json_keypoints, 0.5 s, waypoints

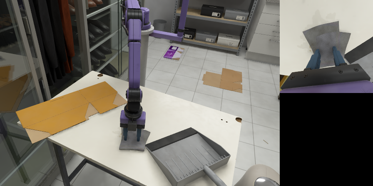R 550 193 14, 0 0 -100, -32 95 0, 42. Camera 1128 413 677, -77 -26 -58, -36 93 5
{"arm": {"points": [549.8, 193.8, 134.0, 559.5, 164.2, 14.0, 539.7, 222.6, 13.9]}}

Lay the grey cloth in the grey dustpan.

{"arm": {"points": [613.3, 153.5, 131.0, 623.3, 124.4, 11.0, 603.5, 182.8, 11.1]}}
